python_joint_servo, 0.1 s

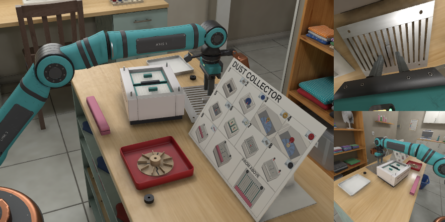R joints 29 36 53 0 90 4, 881 -453 57, 0 0 -100, 54 84 0, 35. Camera -144 -1240 775, 60 59 -54, 70 -71 1
arm.servo_j([0.505, 0.626, 0.932, -0.001, 1.578, 0.065])
arm.gripper.move(0.035)

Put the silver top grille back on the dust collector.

arm.servo_j([0.505, 0.624, 0.961, -0.001, 1.552, 0.065])
